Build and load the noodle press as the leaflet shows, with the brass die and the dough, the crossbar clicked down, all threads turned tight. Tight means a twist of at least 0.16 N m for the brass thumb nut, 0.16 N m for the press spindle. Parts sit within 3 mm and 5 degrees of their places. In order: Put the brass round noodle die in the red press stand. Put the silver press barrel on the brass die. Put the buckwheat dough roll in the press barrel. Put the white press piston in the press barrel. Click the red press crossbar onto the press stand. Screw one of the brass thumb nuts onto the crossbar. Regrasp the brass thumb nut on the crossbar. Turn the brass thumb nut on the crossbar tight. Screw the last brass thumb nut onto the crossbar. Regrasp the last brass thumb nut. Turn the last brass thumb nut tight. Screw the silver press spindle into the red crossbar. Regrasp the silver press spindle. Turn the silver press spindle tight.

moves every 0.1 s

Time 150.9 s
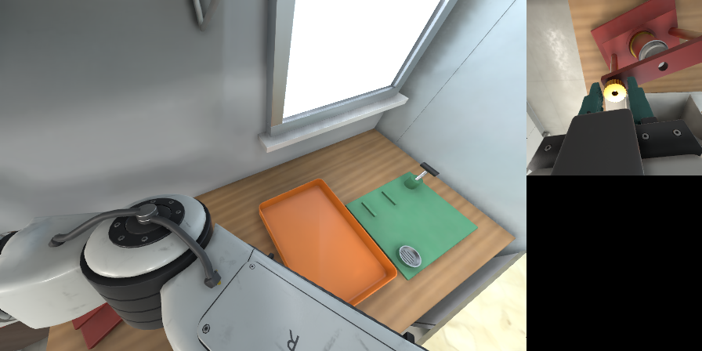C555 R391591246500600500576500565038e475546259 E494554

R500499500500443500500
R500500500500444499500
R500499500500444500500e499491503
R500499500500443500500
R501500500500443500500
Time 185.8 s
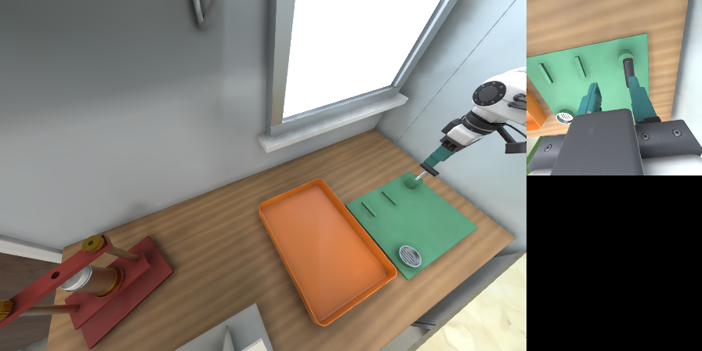C555 R636606339499600500590501544042e631539253 E494554

R525512506e495504507
R510517503500500499500e496507504
R502511500e498507502
R500504500
hold
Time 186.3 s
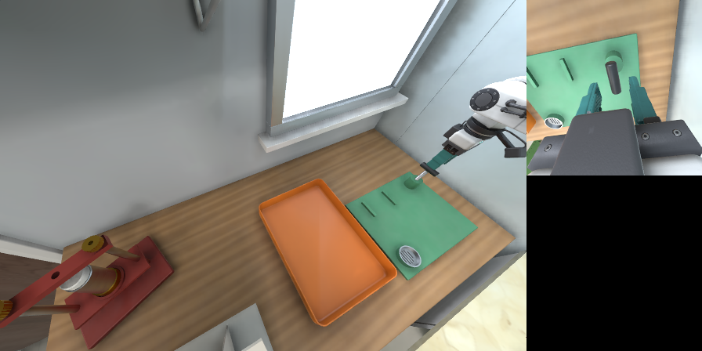C555 R640611340500600500590500544042e630541255 E494554

hold
hold
hold
R500512499
R500525499
R499534499
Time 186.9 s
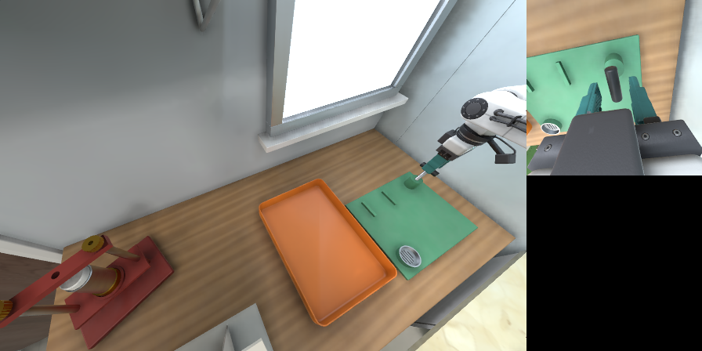C555 R640618340500600500590500544042e629545256 E494554

R499535500
R500530500e494513504
R501521499
R500510499
hold
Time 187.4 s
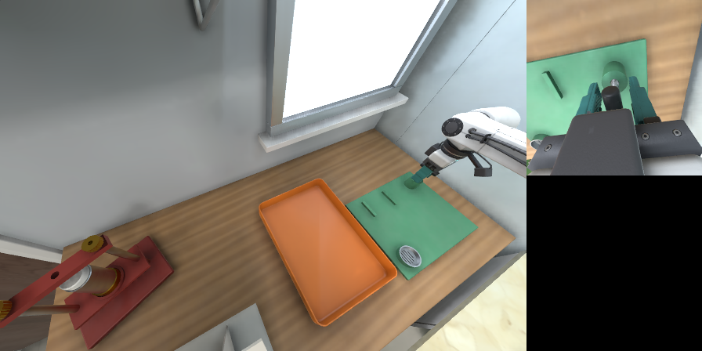C555 R640629340500600500590500544042e626551257 E494554

hold
R500500500
R500500500500500500460
R500500500500500500460
R500499500500500500460
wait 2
R500500500500500500468
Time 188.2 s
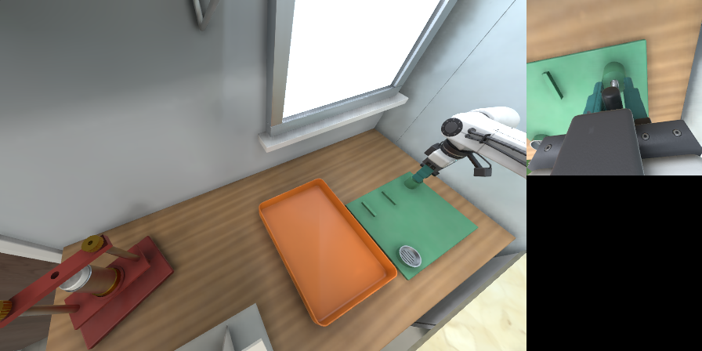C555 R640629340500600500590500544023e626551257 E494554

hold
hold
R500498500
R500489500
R500479500
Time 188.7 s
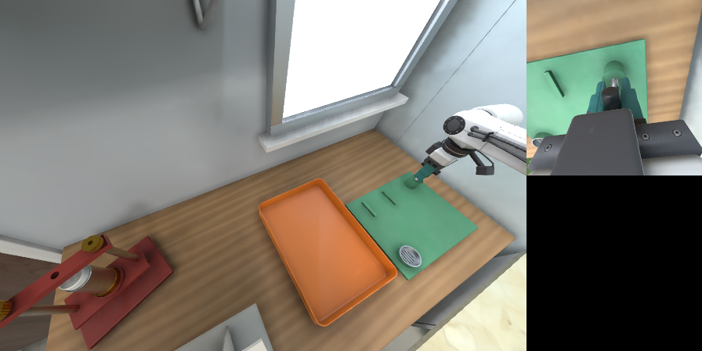C555 R640627340500600500590500544021e627550257 E494554

R500473500
R500474499
R501483499
hold
R499500500
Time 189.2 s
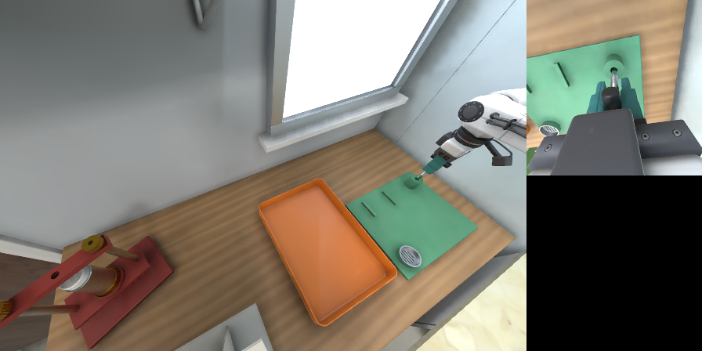C555 R640618340500600500590500544021e629546256 E494554

hold
hold
hold
R495491500
R487483500500499500500e504487497
R471483499500496500500
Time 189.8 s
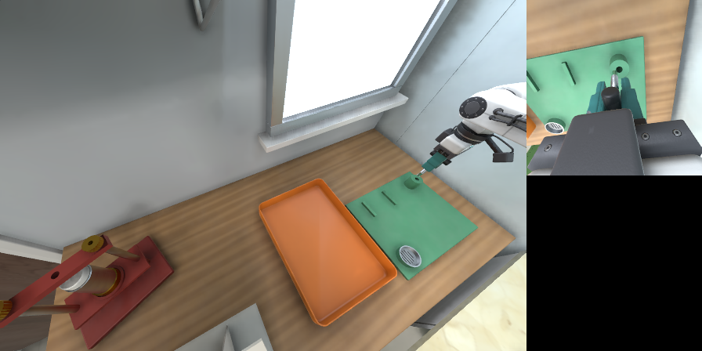C555 R636614340500600500589499545021e629544255 E494554

R456489497500492500500
R447495495500488500500
R445498492500486501500e501500499
R443500490499485501500e499501501
R444500488500484500500e498500504
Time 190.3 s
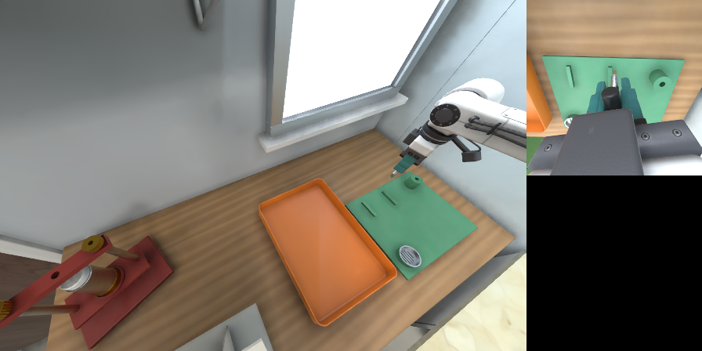C555 R608612336500600500576500565021e630543254 E494554

R444500486500484500500
R445500484500484501500
R446501483499484501500
R446501483499485500500e493501511
R446500482500485500500e491500514
